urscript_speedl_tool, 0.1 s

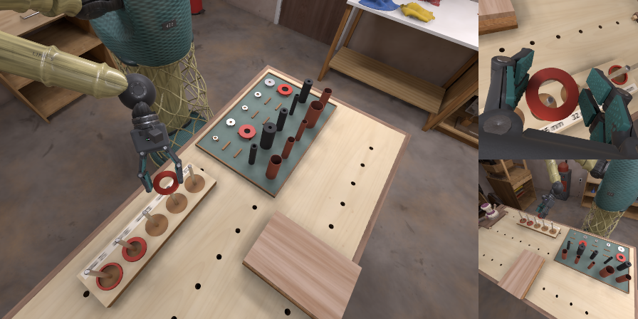R -177 572 270, 23 69 -69, -95 0 -32, 70. Base. Camera 1697, 3 86 51, 100 -4 0

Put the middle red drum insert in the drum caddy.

speedl(in_tool([0.098, 0.190, 0.082, 0.00, 0.00, 0.00]), a=5)
rq_move(119)
set_base([0.000, 0.000, 0.00])
